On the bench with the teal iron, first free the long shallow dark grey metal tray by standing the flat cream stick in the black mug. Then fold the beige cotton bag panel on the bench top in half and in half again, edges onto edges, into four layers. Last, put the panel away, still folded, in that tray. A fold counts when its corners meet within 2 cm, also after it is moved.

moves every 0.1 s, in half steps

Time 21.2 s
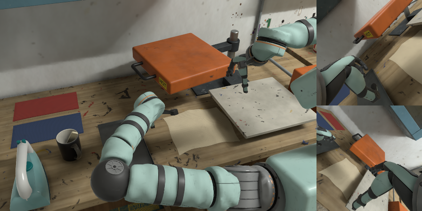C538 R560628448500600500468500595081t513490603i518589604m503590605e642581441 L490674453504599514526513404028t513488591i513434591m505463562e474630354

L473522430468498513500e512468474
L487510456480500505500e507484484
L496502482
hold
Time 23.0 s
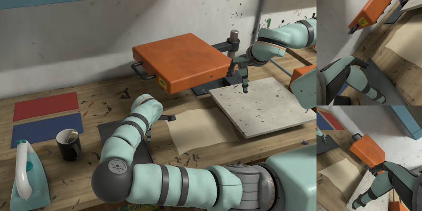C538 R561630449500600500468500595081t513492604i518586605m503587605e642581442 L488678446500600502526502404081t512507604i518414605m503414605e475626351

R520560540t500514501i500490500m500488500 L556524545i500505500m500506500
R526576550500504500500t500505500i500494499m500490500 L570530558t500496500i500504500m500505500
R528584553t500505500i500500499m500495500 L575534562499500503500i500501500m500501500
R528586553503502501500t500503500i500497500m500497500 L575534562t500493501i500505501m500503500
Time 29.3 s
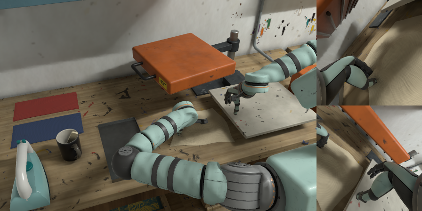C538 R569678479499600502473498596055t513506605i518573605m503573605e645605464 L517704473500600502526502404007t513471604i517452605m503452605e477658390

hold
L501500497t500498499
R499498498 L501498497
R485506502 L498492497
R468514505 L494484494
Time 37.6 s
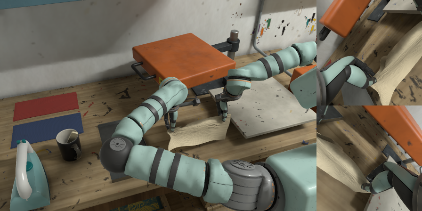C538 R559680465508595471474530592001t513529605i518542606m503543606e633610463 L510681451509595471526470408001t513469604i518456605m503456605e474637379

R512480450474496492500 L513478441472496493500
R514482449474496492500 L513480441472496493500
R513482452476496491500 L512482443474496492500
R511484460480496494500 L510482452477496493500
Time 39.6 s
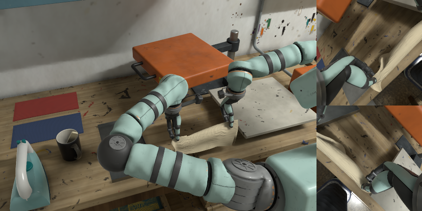C538 R562675451516585450474553581001t514529605i518542606m503542606e634611464 L513676435517585450527447419001t513469604i518456605m503456604e474630374

hold
hold
hold
hold
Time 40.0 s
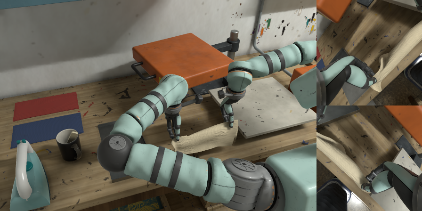C538 R562675451516585450474553581001t514529605i518542606m503542606e634611464 L513676435517585450527447419001t513469604i518456605m503456604e474630374

hold
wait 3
R503474501506500501500 L502474499506500501500
R504452502512500504500 L501452502512500504500
R504448502515498505500 L501448502512500504500
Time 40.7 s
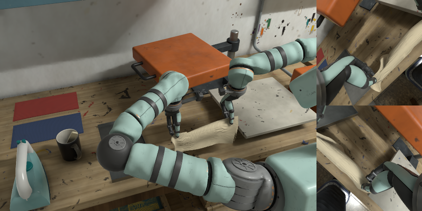C538 R561671452515587454473549583001t514529605i518542606m503542606e635607462 L513671436515587454528451417001t513469604i518456605m503456604e474628373

R504456502512500504500 L501454502512500504500
R504474502 L500472500
R503490501 L500490500
hold
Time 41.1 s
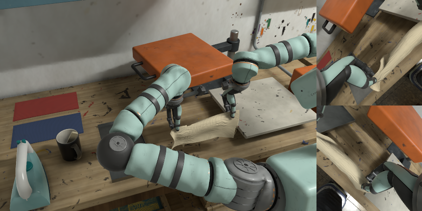C538 R562665452513590458472544585001t514529605i518542606m503542606e636603460 L513665436514590459529456415001t514470604i518456605m503456604e474626371

hold
hold
hold
hold
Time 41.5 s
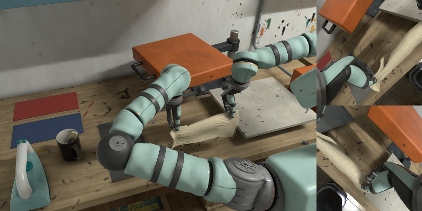C538 R561665452514590458472544585001t514529605i518542606m503542606e636603460 L513665436514590458529456415001t514470604i518456605m503456604e474626371

hold
hold
hold
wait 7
R489518493496500498500 L487516494494500499500
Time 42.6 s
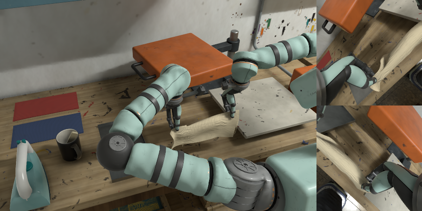C538 R561665452514590458472544585001t514529605i518542606m503542606e636603460 L513665436514590458529456415001t514470604i518456605m503456604e474626371

R474538488491500496500 L474538488489500497500
R475552490488498496500 L475552490488500496500
R486558497488498496500 L483558496488500496500
R507552512492500498500 L505550511
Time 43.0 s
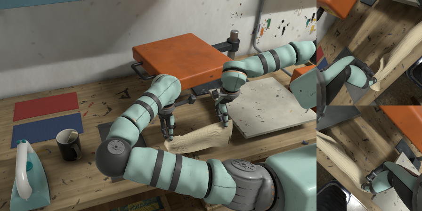C538 R556676451517585451473552581001t514529605i518542606m503542606e629611462 L507677434517585450527448419001t514470604i518456605m503456604e473630370

R523540526 L523536526
R520530540 L521528539
R509524549 L509522549
R499524552 L498522550
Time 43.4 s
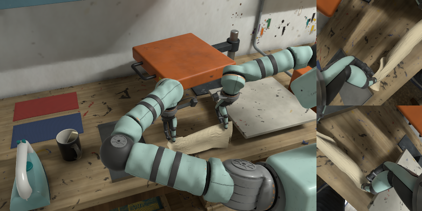C538 R559684459517585450473553580001t514529605i518542606m503542606e631617465 L510684443517585450527447420001t514470604i518456605m503456604e474635380

R495528550 L494526551
R493532546 L492530547
R492534545 L491534543
R493536539 L492534540
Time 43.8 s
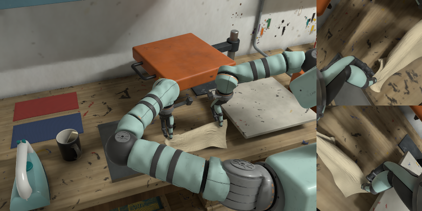C538 R557691470517584449474554580001t514529605i518542606m503542606e629623467 L508692454517585449527447420001t514470604i518456605m503456604e476641389

R491534536 L492532537
R491530531 L492528533
R493526528 L492526529
R494522525 L493522523
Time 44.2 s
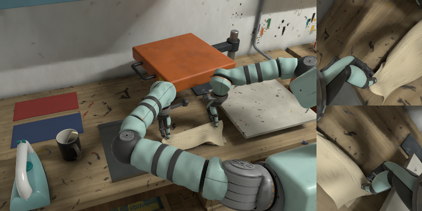C538 R555698477517584449474554580001t514529605i518542606m503543606e625630467 L506698461517585450527447420001t514470604i518456605m503456605e478647395

R496518521 L494518520
R499510510 L498508513
hold
hold
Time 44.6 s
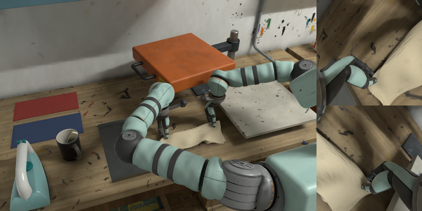C538 R554702481517585450474553580002t514529605i518542606m503543606e624632466 L505702465517585450527447420001t514470604i518456605m503456605e479649397

R503496498
hold
hold
L502494499t499500500i500498500m500496501
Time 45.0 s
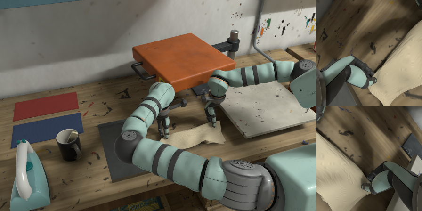C538 R554702481517585450473553580002t514529605i518542606m503543606e624632466 L505702465517585450527447419001t514470604i518456605m503456605e479649397

L502490499t499508501i500489501m500488501
Lt499513501i500484501m500483501
Li500486500
hold
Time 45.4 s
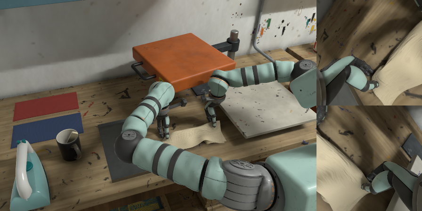C538 R554702481517585450473553581002t514529605i518542606m503543606e624632466 L505701465517585450527447419028t513481605i518441605m503440606e479649397

hold
hold
hold
L496484500506506499500
L489470502514514496500
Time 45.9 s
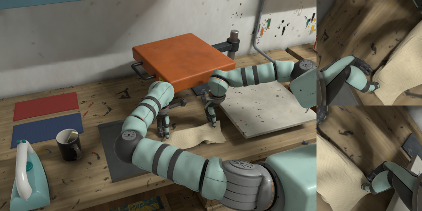C538 R554702481517585450473553580002t514529605i518542606m503543606e624632466 L505701465516585450526448419031t513482605i518439605m503439606e479648396

L483462503520518495500
L482458504525522494500
L486470499526524493500
L490484495526524493500
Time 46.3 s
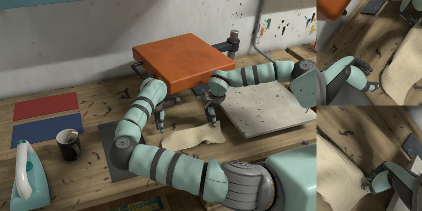C538 R554702481517585450473553580002t514529605i518542606m503543606e624632466 L500693466513593465509464407031t513482605i518439605m503439606e476648388

L495494491526524493500
L495498489528524492500
L495500489528522492500
L497500488526522493500
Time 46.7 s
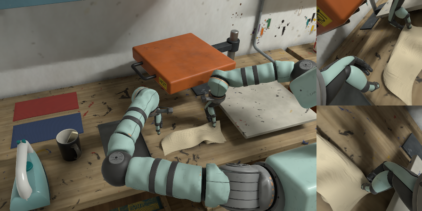C538 R554702481517585450473553580002t514529605i518542606m503543606e624632466 L498693465514598483490484402031t513482605i518439605m503439606e473651378

L497500488526524493500
L495500489526524493500
L495500489526524493500
L495500489526524493500
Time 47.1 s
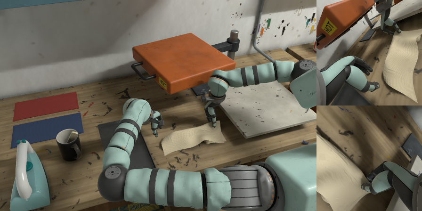C538 R554702481517585450473553580002t514529605i518542606m503543606e624632466 L497694463517598500471505404031t513482605i518439605m503439606e472654369

L494500487528524492500
L495500489528524492500
L495502489526524493500
L495502489526524493500
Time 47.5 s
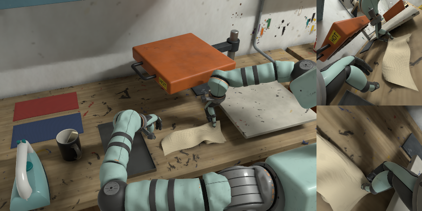C538 R554702481517585450473553581002t514529605i518542606m503543606e624632466 L496695462525595517456527415031t513482605i518439605m503439606e472661362

L495502489526526493500
L495502489526526493500
L496502490526524493500
L496500490525522494500
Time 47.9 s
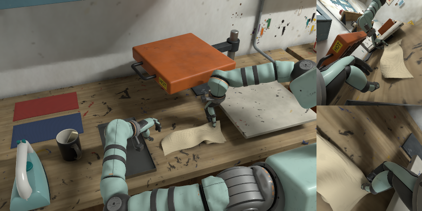C538 R554702481517585450473553580002t514529605i518542606m503543606e624632466 L494695460533590529444544429031t513482605i518439605m503439606e475672361

L498500492520518495500
L500500493514512496500
L502498496506506499500
L502498499503502501500
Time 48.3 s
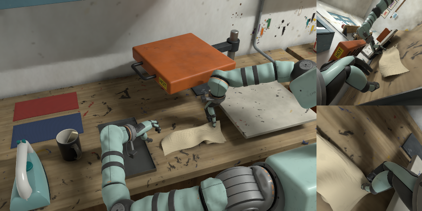C538 R554702481517585450473553580002t514529605i518542606m503543606e624632466 L494696459541584537438555443031t513482605i518439605m503439606e477678361

hold
L503496498
L505496497498498501500
L509496495493494504500
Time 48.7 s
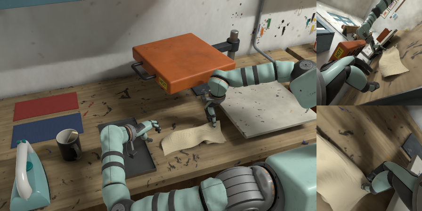C538 R554702481517585450473553580002t514529605i518542606m503543606e624632466 L494696459540584537438555444031t513482605i518439605m503439606e477678361

L512494493488490507500
L519494489484484512500
L522496486479480515500
L524496485477478516500
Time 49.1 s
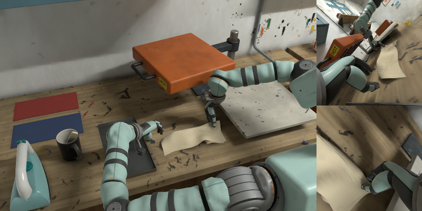C538 R554702481517585450473553580002t514529605i518542606m503543606e624632466 L497696457529591530441541430031t513482605i518439605m503439606e474670357

L525494487477478516500
L523494488477478516500
L522496486476478515500
L524496485476478515500
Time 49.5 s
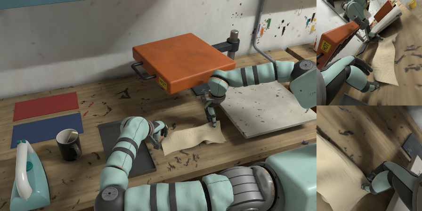C538 R554702481517585450473553580002t514529605i518542606m503543606e624632466 L501696454513598516451520415031t513482605i518439605m503439606e471654356

L525498487477478516500
L523508488482482513500
L522518489486486508500
L517526490491492505500
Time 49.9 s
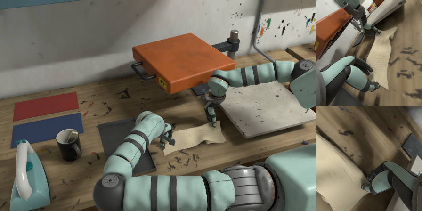C538 R554702481517585450473553580002t514529605i518542606m503543606e624632466 L505699451501600503462503407031t513482605i518439605m503439606e471649359

L512530493
L507526496
L505516497
L503506498
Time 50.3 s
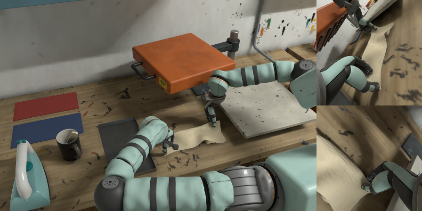C538 R554702481517585450473553581002t514529605i518542606m503543606e624632466 L506704450500600502463502407031t512482605i518439605m503439606e471652360

hold
L502506499m500500499
Lt501501499
L502506499t501496500i500502500m500503500
Lt501495500i500504500m500504500
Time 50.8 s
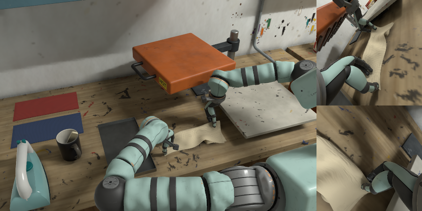C538 R554702481517585450473553581002t514529605i518542606m503543606e624633466 L507704450500600502463501407031t512483604i518439605m503439605e471652360

Lt501496500i500504500m500504500
Lt501500500i500504500m500505500
Li500505500m500504500
Lt501499500i500501500m500499500
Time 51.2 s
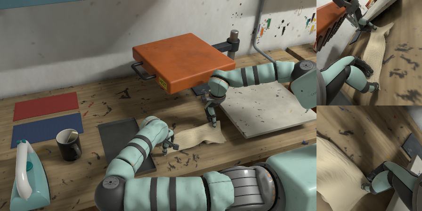C538 R554702481517585450473553581002t514529605i518542606m503543606e623633466 L507704450500600501463501407026t512483604i518443605m503445605e471653360

Lt501492499i500504499m500501499
L502506499t502485497i499507498m500503499
Lt502482496i499509497m500505499
Lt502485497i499508498
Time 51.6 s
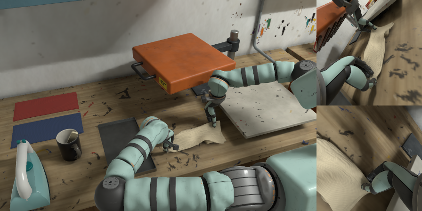C538 R554702481517585450473553581002t514529605i518542606m503543606e623633466 L507705450500600502463502407008t513469602i517450603m503448604e471653360

Lt501491498i500506499m500504500
Li500505499m500503500
Lt501496499i500505499m500503500
Lt499511504i501492503m500494502
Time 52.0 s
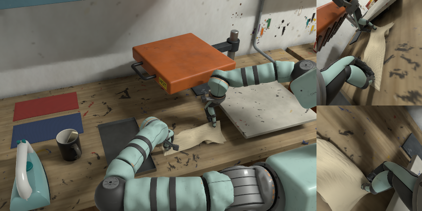C538 R554702481517585450473553581002t514529605i518542606m503543606e624633466 L507705450500600502463502407000t514464601i517454603m503452603e471653360

L501502497i501490503m500493503
Li501489503m500492503
Lt499510503i501489503m500493503
L502498499t499511502
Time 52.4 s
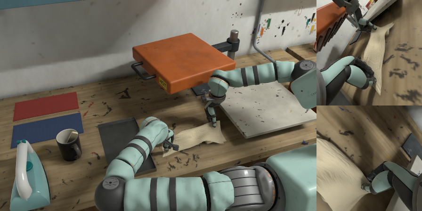C538 R554702481517585450473553581002t514529605i518542606m503543606e624633466 L507704450500600502463502407009t513470604i518448605m503447605e471653360

Lt499511502i500490502m500493502
Lt499509501i500492501
Li500494501
Lm500497501
L502500499t500507501i500495501m500496501
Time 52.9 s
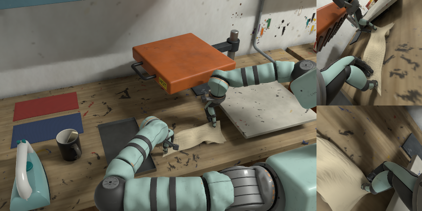C538 R554702481517585450473553581002t514529605i518542606m503543606e624633466 L507704450500600502463502407021t512477604i518443606m503444606e471652360

L502490499502502499500t500512500i500490500m501491500
L500474500503504498500t500512500i500490499m501491500
L497472499507508493500t500504500i500497499m500497499
L493482497516514488500t500497499i500503499m499502499
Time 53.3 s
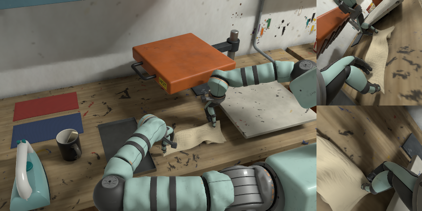C538 R554702481517585450473553580002t514529605i518542606m503543606e624632466 L506701450503600505460506409040t512488605i518434606m504436606e471650358

L490490495521520485500t501494500i500505500
L486494497521522485500m500502500
L486494499523520484500
L487494498523522484500t500499500m500501500
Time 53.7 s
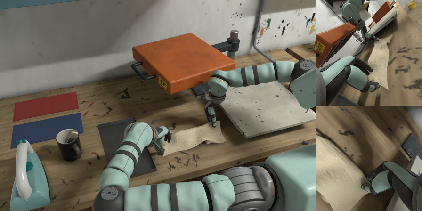C538 R554702481517585450473553581002t514529605i518542606m503543606e624632466 L503699450517597520449526418031t513482605i518439606m504439605e472654352

L487492498523522484500
L487492498523522484500
L489494497521520485500
L492496498521520485500
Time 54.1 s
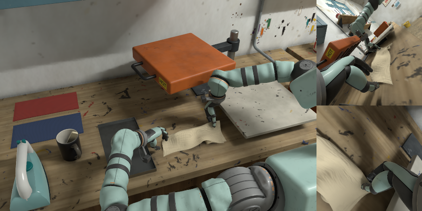C538 R554702481517585450473553581002t514529605i518542606m503543606e624632466 L501698451532590530441544432030t513482605i518439606m503439605e474669351

L494498499519518489500e521566515
L499502498515514491500e523566519
L502504499513512490500
L502504499511510491500e517540520
